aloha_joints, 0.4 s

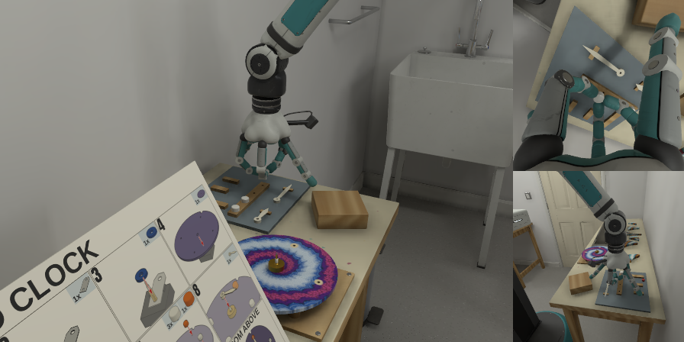R joints -7 56 86 0 37 -67, 652 70 56, 0 0 -100, 27 96 0, 14, tips 0 -15 133, 106 -34 136, 9 12 132, -9 12 132, -109 -35 132. Torso joints 835. Base. Camera 193 906 524, 45 -78 -43, -86 -50 1
[-0.118, 0.983, 1.501, -0.005, 0.652, -1.176, 0.09, 0.000, -0.015, 0.133, 0.106, -0.034, 0.136, 0.009, 0.012, 0.132, -0.009, 0.012, 0.132, -0.109, -0.035, 0.132, 0.835, 0.000, 0.000, 0.000]

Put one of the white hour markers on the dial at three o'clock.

[-0.246, 0.898, 1.674, -0.003, 0.574, -0.640, 0.07, 0.000, -0.013, 0.132, 0.109, -0.035, 0.133, 0.009, 0.011, 0.132, -0.008, 0.011, 0.132, -0.109, -0.035, 0.133, 0.835, 0.000, 0.000, 0.000]
